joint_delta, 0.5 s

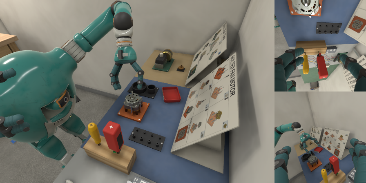R joints 61 69 41 132 109 -71 114, 385 -196 1212, 53 84 -9, 83 -53 -16, 126, tips 0 -75 146, 12 74 147, -12 74 147. L joints 151 86 -96 120 -58 60 63, 465 103 1027, 21 -49 -85, 98 6 21, 80, tips 0 53 146, 12 -44 147, -12 -45 147. Torso joints 349. Base. Camera 697 -286 1387, -33 68 -66, 92 39 -6

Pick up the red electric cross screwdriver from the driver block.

R500501500500500500500500 L506372604594235540434479t500487500i500511499m500513499 B500500500
